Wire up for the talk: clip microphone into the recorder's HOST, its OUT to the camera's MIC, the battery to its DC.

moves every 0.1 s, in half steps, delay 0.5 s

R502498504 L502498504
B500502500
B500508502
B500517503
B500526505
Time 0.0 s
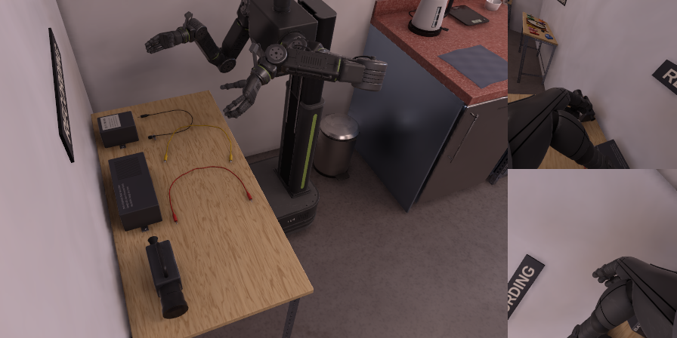C547 R418705600485492401402512514081t513490603i518589604m503590605r489590602l476588586e474766676 L485687496408538492485484597080t513510603i518411604m503411605r489410602l476412586e595677518

B500534507
B500541509
B499547509
B499553510
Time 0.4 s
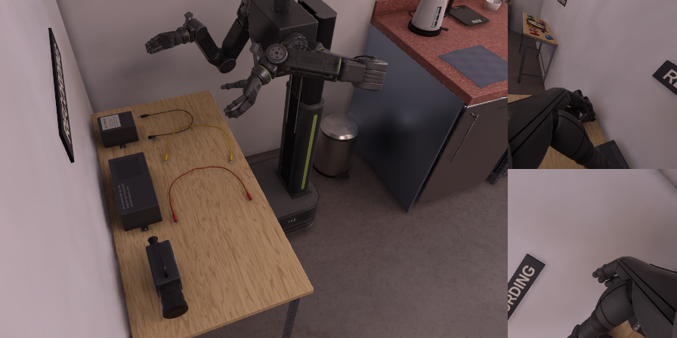C547 R419705598485492401402512514081t513490603i518589604m503590605r489590602l476588586e475766673 L486687494408538491484484597080t513510603i518411604m503411605r489410602l476412586e597677515

B499558511
B499561513
B499563513
B499565513
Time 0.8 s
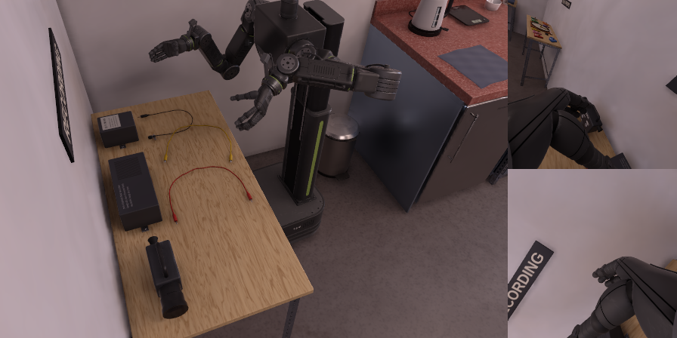C547 R427704579487492401401512512081t513490603i518589604m503590605r489590602l476588586e481766657 L496687477408538489482484597080t513510603i518411604m503411605r489410602l476412586e607677501

B500566513
B500564513
B499562512
B499559512
